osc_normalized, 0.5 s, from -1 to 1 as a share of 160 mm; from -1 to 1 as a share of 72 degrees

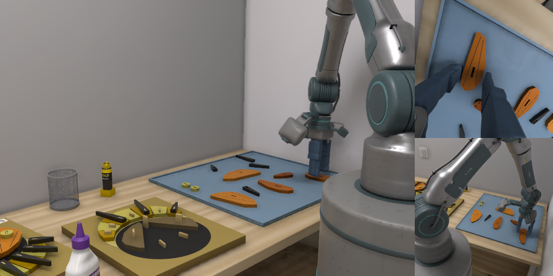R 482 -179 35, -3 8 -100, -38 92 8, 46. Base. Camera -566 756 472, 86 -46 -24, -47 -88 0

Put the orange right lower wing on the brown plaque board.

[0.002, -0.002, -0.047, 0.000, 0.000, 0.000, -0.01, 0.000, 0.000, 0.000]
